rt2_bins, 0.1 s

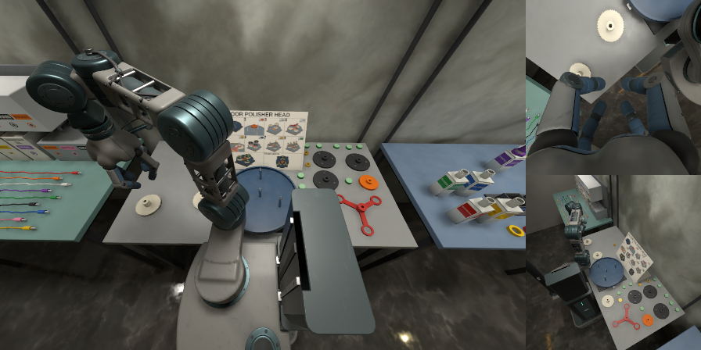R 307 -235 329, 0 0 -100, 0 100 0, 44, tips 0 -32 157, 31 0 157, 0 31 157, -31 0 157. Base. Head -90 52. Camera -59 88 743, 0 -62 -79, -100 0 0

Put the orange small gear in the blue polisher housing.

0 128 128 128 128 128 128 185 128 128 128 128 128 128 128 128 128 128 128 128 128 128 123 128 128
